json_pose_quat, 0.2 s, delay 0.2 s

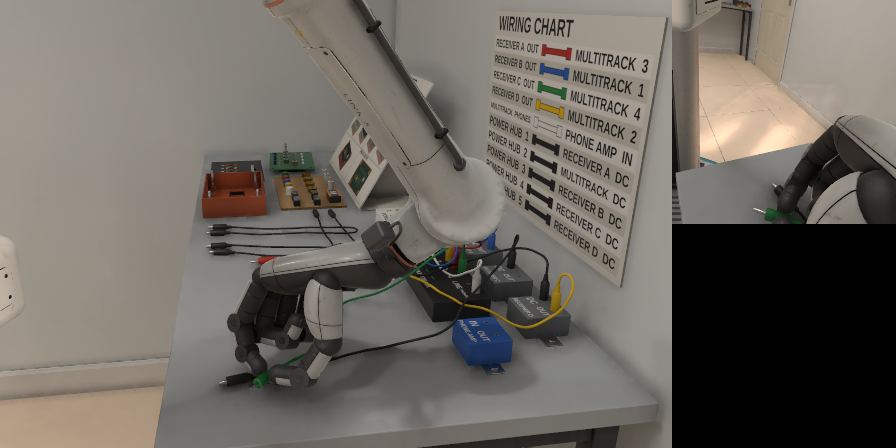R 365 311 18, -26 -34 -90, -91 40 12, 0, tips 24 53 155, 26 79 157, 9 62 96, -14 58 86, -30 57 78. Base. Camera 570 -259 422, -20 92 -34, 98 21 0
{"arm": {"position": [0.365, 0.311, 0.018], "rotation": [0.209, 0.543, -0.810, 0.068], "gripper": 0.000, "thumb": [0.024, 0.053, 0.155], "index": [0.026, 0.079, 0.157], "middle": [0.009, 0.062, 0.096], "ring": [-0.014, 0.058, 0.086], "little": [-0.030, 0.057, 0.078]}, "base": [0.000, 0.000, 0.000]}

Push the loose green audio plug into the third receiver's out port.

{"arm": {"position": [0.377, 0.338, 0.057], "rotation": [0.190, 0.514, -0.831, 0.099], "thumb": [0.025, 0.059, 0.153], "index": [0.027, 0.073, 0.154], "middle": [0.009, 0.063, 0.091], "ring": [-0.014, 0.059, 0.082], "little": [-0.030, 0.058, 0.073]}}
